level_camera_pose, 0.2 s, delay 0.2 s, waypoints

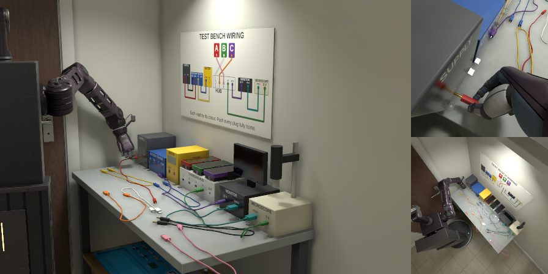R -323 479 2021, 7 87 49, 45 41 -79, 2, tips 14 28 105, 14 47 106, 5 38 53, -8 36 47, -18 35 43. Base. Camera 523, 0 19 98, 100 0 0
R419620755507587549545541421002t500500500i500500500m500500500r500500500l500500500 B500500500

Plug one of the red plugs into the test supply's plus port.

R420620756507587549545541421000t501509498i501491497
